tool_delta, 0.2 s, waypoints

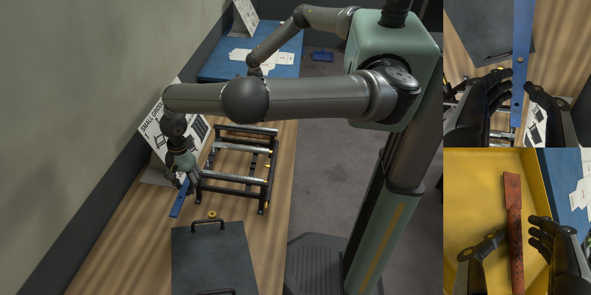R 152 894 1617, -1 77 64, 44 -58 69, 42, tips 0 -32 145, 23 27 146, 0 28 146, -23 27 147. L -120 755 762, 7 100 -2, -97 7 24, 17, tips 0 20 144, 23 -15 146, 0 -15 146, -23 -14 146. Base. Camera 933, 0 62 79, 100 1 0

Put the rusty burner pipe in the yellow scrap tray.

R508516474501500500509t500492501i500500500m500500500r500500500 L500500498500500500485t500463479i500526486m500517493r500526486 B500500500
